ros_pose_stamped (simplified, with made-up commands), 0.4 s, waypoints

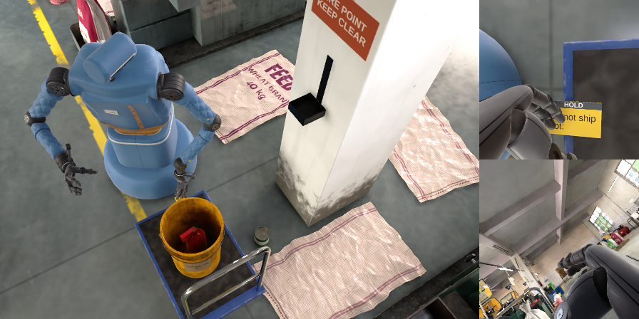R 551 -99 695, 26 97 4, 89 -25 39, 96, tips 17 -13 122, 29 106 123, 6 107 125, -18 107 121. L 352 234 205, 73 -26 -63, 60 -19 78, 46, tips 18 -15 123, 26 -77 125, 6 -78 125, -15 -76 121. Camera 1448 570 2256, -55 0 -83, -4 100 2
right_pose: {position: {x: 0.5511, y: -0.0991, z: 0.6953}, orientation: {x: -0.453, y: -0.523, z: -0.648, w: 0.317}}
right_gripper: {position: 0.0960}
right_thumb: {thumb_x: 0.0168, thumb_y: -0.0127, thumb_z: 0.1219}
right_index: {index_x: 0.0291, index_y: 0.1060, index_z: 0.1235}
right_middle: {middle_x: 0.0056, middle_y: 0.1070, middle_z: 0.1246}
right_ring: {ring_x: -0.0180, ring_y: 0.1068, ring_z: 0.1211}
left_pose: {position: {x: 0.3519, y: 0.2337, z: 0.2054}, orientation: {x: 0.731, y: 0.528, z: 0.245, w: 0.357}}
left_gripper: {position: 0.0458}
left_thumb: {thumb_x: 0.0176, thumb_y: -0.0152, thumb_z: 0.1232}
left_index: {index_x: 0.0263, index_y: -0.0767, index_z: 0.1246}
left_middle: {middle_x: 0.0056, middle_y: -0.0782, middle_z: 0.1249}
left_ring: {ring_x: -0.0152, ring_y: -0.0760, ring_z: 0.1209}

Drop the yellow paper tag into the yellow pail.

right_pose: {position: {x: 0.5512, y: -0.0989, z: 0.6949}, orientation: {x: -0.454, y: -0.524, z: -0.647, w: 0.317}}
left_pose: {position: {x: 0.3044, y: 0.2127, z: 0.1826}, orientation: {x: 0.760, y: 0.421, z: 0.235, w: 0.435}}
left_gripper: {position: 0.0456}
left_thumb: {thumb_x: 0.0175, thumb_y: -0.0149, thumb_z: 0.1230}
left_index: {index_x: 0.0266, index_y: -0.0762, index_z: 0.1246}
left_middle: {middle_x: 0.0056, middle_y: -0.0778, middle_z: 0.1248}
left_ring: {ring_x: -0.0154, ring_y: -0.0759, ring_z: 0.1209}
